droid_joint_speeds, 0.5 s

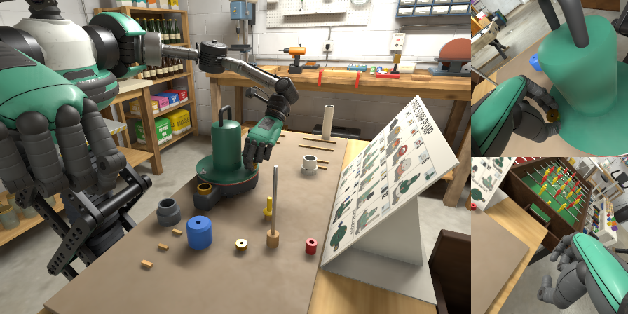R joints 86 73 -62 100 78 -75 22, 535 -360 1124, 0 1 -100, 100 7 0, 14, tips 18 26 107, 17 68 108, 7 43 74, -10 41 66, -22 39 60. L joints 84 38 -94 65 131 -74 -78, 513 137 912, -16 -6 -98, 13 99 -8, 18, tips 15 -25 125, 24 -58 127, 6 -59 126, -10 -40 66, -22 -39 59. Torso joints 291. Base. Camera 753 -484 1254, -38 82 -43, 91 41 -3

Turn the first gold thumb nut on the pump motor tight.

[0.00, 0.00, 0.00, 0.00, 0.00, 0.00, 0.00, 0.85, 0.000, 0.000, 0.000, 0.000, 0.000, 0.000, 0.000, 0.000, 0.000, 0.000, 0.000, 0.000, 0.000, 0.000, 0.000, 0.00, -0.11, 0.02, -0.15, -0.01, -0.17, -0.17, 1.00, 0.007, -0.059, -0.026, -0.006, 0.025, -0.012, -0.003, 0.024, -0.014, 0.000, 0.000, -0.010, 0.003, -0.002, -0.010, 0.000, 0.000, 0.000, 0.000]
